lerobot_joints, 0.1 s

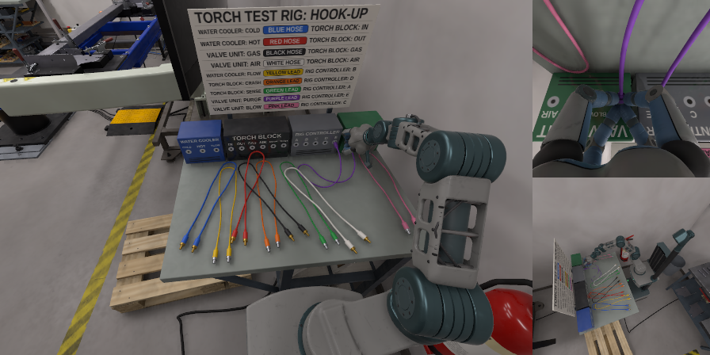R joints 82 -67 40 85 -11 12 -54, 703 -264 86, 69 0 -72, 51 71 49, 6, tips 0 -18 154, 17 0 155, 0 7 150, -9 0 151. Torso joints 577. Base. Head -6 49. Camera 17 155 687, 66 -7 -75, -10 -100 0
{"j1.pos": 81.6, "j2.pos": -67.0, "j3.pos": 39.5, "j4.pos": 85.3, "j5.pos": -10.5, "j6.pos": 12.0, "j7.pos": -53.6, "grip.pos": 4, "thumb_x.pos": 0.0, "thumb_y.pos": -17.8, "thumb_z.pos": 154.5, "index_x.pos": 17.1, "index_y.pos": 0.0, "index_z.pos": 154.6, "middle_x.pos": 0.0, "middle_y.pos": 7.4, "middle_z.pos": 150.4, "ring_x.pos": -9.3, "ring_y.pos": 0.0, "ring_z.pos": 150.9, "t1.pos": 576.9, "forward.pos": 0.0, "left.pos": 0.0, "turn_left.pos": 0.0, "pan.pos": -5.7, "tilt.pos": 48.6}

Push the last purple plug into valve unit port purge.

{"j1.pos": 80.8, "j2.pos": -66.2, "j3.pos": 40.3, "j4.pos": 84.2, "j5.pos": -10.5, "j6.pos": 12.0, "j7.pos": -53.6, "grip.pos": 0, "thumb_x.pos": 0.0, "thumb_y.pos": 6.8, "thumb_z.pos": 139.3, "index_x.pos": -20.4, "index_y.pos": -1.0, "index_z.pos": 125.9, "middle_x.pos": 0.0, "middle_y.pos": -18.4, "middle_z.pos": 129.1, "ring_x.pos": 16.9, "ring_y.pos": 0.0, "ring_z.pos": 129.6, "t1.pos": 576.9, "forward.pos": 0.1, "left.pos": 0.0, "turn_left.pos": 0.0, "pan.pos": -5.8, "tilt.pos": 48.6}
